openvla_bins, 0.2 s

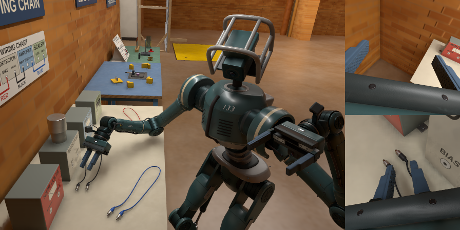R -361 214 1120, -36 85 -38, -90 -22 36, 27. L 233 99 639, -86 39 -34, -48 -35 80, 110. Base. Camera 755, 5 -90 -43

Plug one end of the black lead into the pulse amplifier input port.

122 142 119 128 128 128 77 128 128 128 128 128 128 255 128 128 128
